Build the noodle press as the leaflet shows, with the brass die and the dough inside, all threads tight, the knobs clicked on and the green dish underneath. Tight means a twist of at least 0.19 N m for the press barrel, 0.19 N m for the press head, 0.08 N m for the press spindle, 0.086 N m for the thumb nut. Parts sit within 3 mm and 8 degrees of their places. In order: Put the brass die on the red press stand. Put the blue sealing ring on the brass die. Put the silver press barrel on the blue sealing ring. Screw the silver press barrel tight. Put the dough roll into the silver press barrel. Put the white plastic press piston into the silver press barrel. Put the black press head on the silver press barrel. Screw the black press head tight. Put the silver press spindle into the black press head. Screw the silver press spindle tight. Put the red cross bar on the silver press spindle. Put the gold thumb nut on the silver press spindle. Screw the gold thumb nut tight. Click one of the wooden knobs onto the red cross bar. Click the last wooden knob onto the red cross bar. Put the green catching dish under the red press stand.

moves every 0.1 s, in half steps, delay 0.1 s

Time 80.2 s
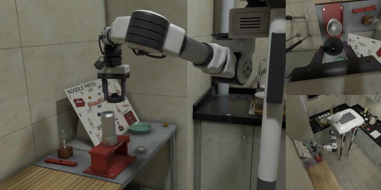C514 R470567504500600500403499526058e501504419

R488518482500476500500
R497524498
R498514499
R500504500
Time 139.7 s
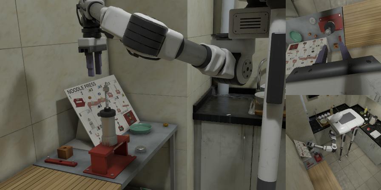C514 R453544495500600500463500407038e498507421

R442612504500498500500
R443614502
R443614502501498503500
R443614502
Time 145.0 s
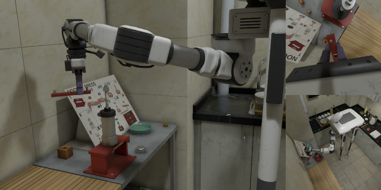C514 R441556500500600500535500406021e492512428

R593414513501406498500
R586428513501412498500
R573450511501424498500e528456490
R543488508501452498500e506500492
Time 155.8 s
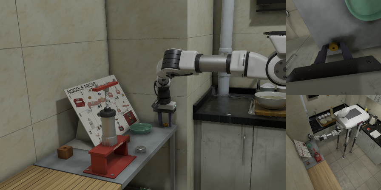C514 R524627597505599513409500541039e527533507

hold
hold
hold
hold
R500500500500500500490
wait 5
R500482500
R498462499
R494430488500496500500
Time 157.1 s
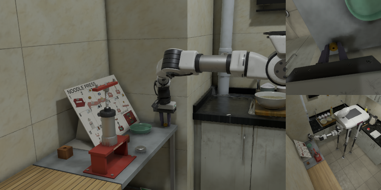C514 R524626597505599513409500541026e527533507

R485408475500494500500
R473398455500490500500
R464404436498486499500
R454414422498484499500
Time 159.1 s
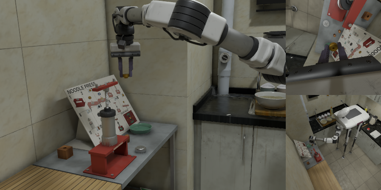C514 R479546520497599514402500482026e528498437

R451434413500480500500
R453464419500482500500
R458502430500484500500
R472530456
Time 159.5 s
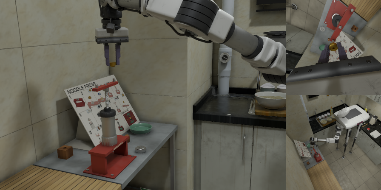C514 R468533502496599514405500468026e532495431

R490532483
R498522499499500502500
R502512501
R500504500
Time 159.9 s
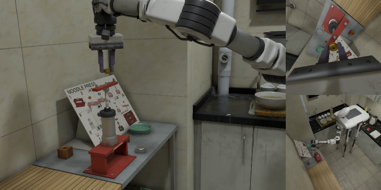C514 R465539497495599513406500465026e532498428

hold
hold
hold
R496512495
R492522490
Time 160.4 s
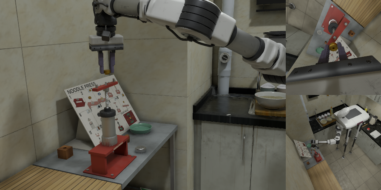C514 R465540497495599513406500465026e532498428

R492528490
R495524494
R498520496
R499518497
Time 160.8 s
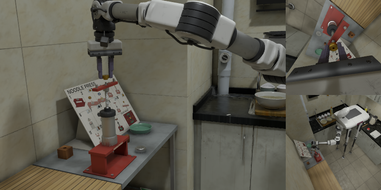C514 R463545495495599513406500465026e532500426

R498516499
R500514500
hold
R500504500
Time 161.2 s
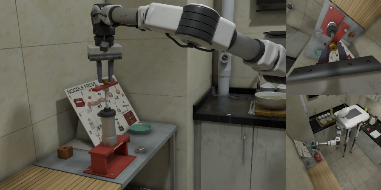C514 R463548495495599513406500465026e532501426

hold
hold
R500504500498526499500
R500504500498554499500
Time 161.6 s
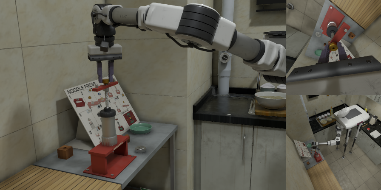C514 R463548495495599513406500466026e532501426

R500504500498568499500
R500504500500570500500
R500504500500570500500
R500504500500568500500
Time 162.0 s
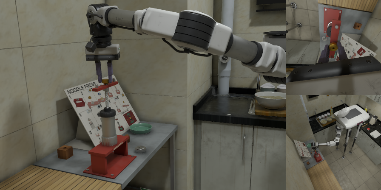C514 R463548495502599514401500513026e529505427

R500504500498568499500
R499504502498570499500
R500504500500570500500
R500504500499570502500
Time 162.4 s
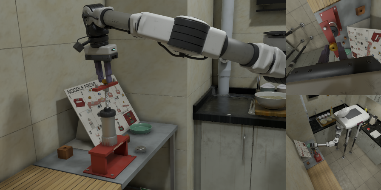C514 R463548495508599512418500558026e527508431

R500504500499570502500
R499504502498568499500
R499502502498568499500
R500502500500570500500
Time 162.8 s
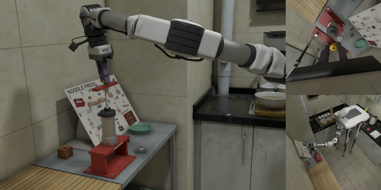C514 R463548495513599506455500589026e525509435

R500502500500570500500
R500502500499568502500e500486514
R499502502499568502500
R499502502500570500500
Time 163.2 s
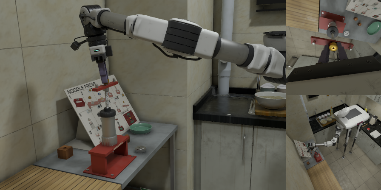C514 R463548495514599500503500600026e524509439

R500502500500570500500
R500502500500568500500
R500502500499568502500
R499502502497568501500
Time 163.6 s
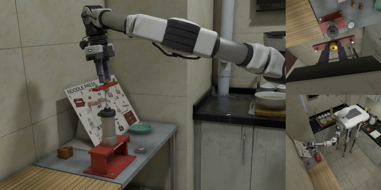C514 R463548495512599493550500587026e523508441

R499502502498568499500
R500502500500568500500
R500502500500568500500
R499502502500568500500
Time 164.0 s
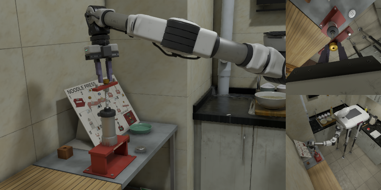C514 R463548495507599488585500553026e523508441

R499502502500568500500
R500500500500568500500
R500500500499568502500
R500500500499562502500
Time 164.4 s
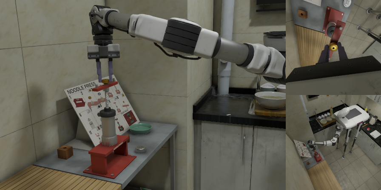C514 R463548495501599486600500506026e524508439

R500500500500540500500
hold
hold
hold
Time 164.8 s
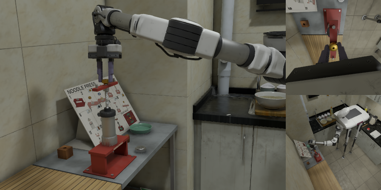C514 R463548495498599486598500482026e524508438

R499500502500500500510
R499500502500500500508
hold
hold
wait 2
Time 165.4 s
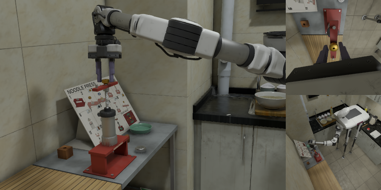C514 R463548495498599486598500482034e524508438

R501502498504476501500
R503502499509434501500
R503502499512400501500
R500500500513390502500
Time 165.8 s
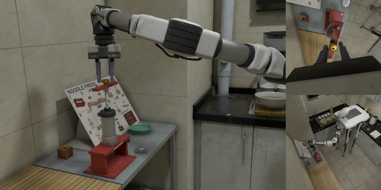C514 R464548495501599490599501513034e524509437

R498500499513388506500
R498500499512388508500
R500500500507388507500
R500500500504388505500
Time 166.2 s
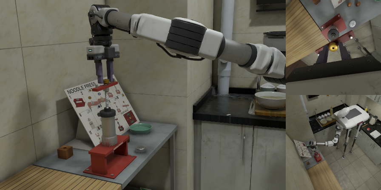C514 R463548495501600499560500580034e525508434

R499500502502388501500
R498500499500388500500
R500500500500388500500e504488501
R500500500500388500500
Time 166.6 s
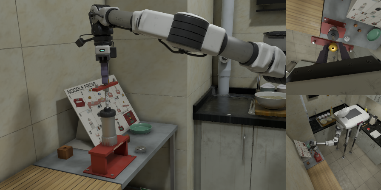C514 R463548495500600500484500599034e527505433

R500500500502386501500
R500500500502386501500
R501500498500388500500
R500500500501388498500
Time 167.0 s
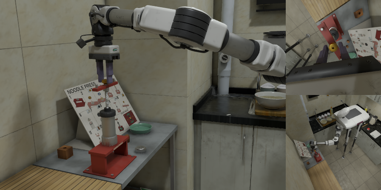C514 R463548495500600500417500556034e528502433

R500500500501388498500
R500500500500388500500
R500498500500412500500
R500500500500454500500
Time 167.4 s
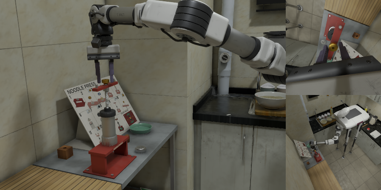C514 R463548495500600500402500480034e529498434

hold
hold
R500500500500502500485
hold
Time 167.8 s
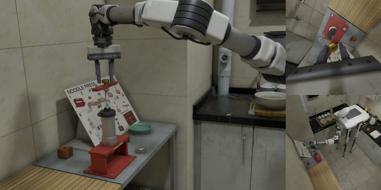C514 R463548495500600500405500469034e530497434

hold
hold
hold
hold
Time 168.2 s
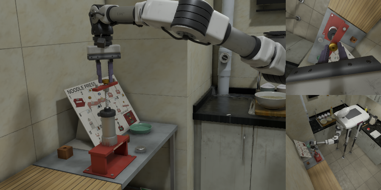C514 R463548495500600500405500470026e530497434

R500500500500524500500
R500500500500566500500
R500500500500598500490
R500500500500610500500e489528495
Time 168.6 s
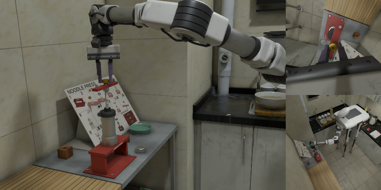C514 R463548495500600500400500499026e529498434

R500500500500612500500
R500500500499612502500
R500500500499612502500
R500500500500612500500
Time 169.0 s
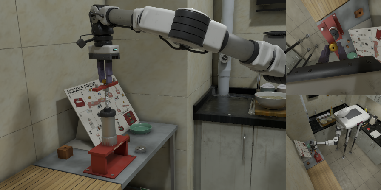C514 R463548495500600500430500571026e528503433

R500500500500612500500
R500500500499612502500
R500500500499612502500
R500500500500612500500
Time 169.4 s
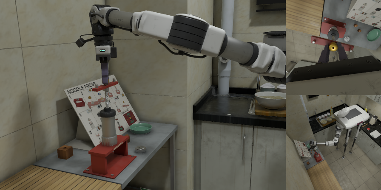C514 R463548495500600500503500600026e527506432

R499500502498614499500
R499500502499614502500
R500500500499612502500
R500500500499612502500
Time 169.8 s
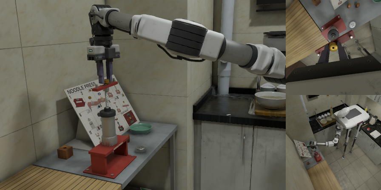C514 R463548495500600500574500567026e526509432

R499500502500612500500
R499500502500612500500
R499500502499612502500e502492501
R500500500499612502500
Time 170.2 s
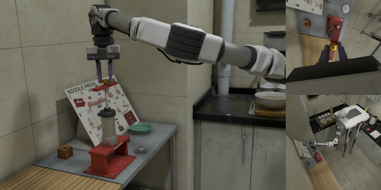C514 R463548495500600500600500493026e525512433

R500500500499612502500
R500500500500612500500
R499500502500612500500
R499500502500612500500e501492503
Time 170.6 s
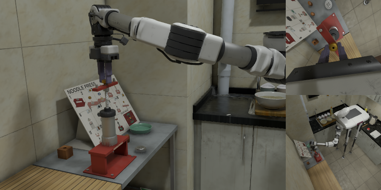C514 R463548495500600500564500423026e525512432

R500500500499614502500e507482497
R500500500499614502500
R500500500500612500500
R500500500500612500500
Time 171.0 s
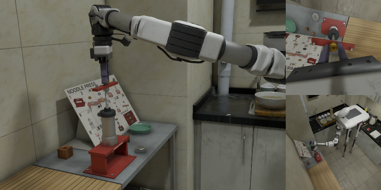C514 R463548495500600500488500401026e525510432

R500500500499588502500
R500500500499546502500
hold
hold
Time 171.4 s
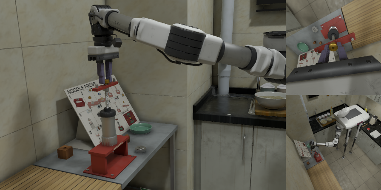C514 R463548495500600500442500419026e525512433

hold
R500500500500498500510
R500500500500500500508
hold
hold
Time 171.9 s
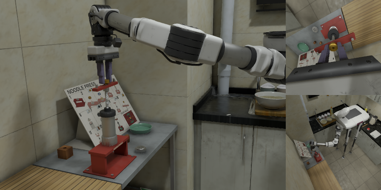C514 R463548495500600500442501419027e525512433

hold
hold
R500500500500474500500
R500500500500432500500
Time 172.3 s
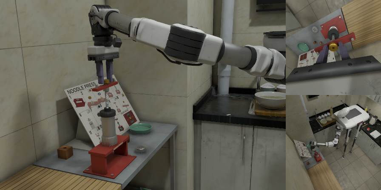C514 R463548495500600500443500418034e525512433

R500500500500400500500
R500500500500390500500
R500500500500388500500
R500500500501388498500
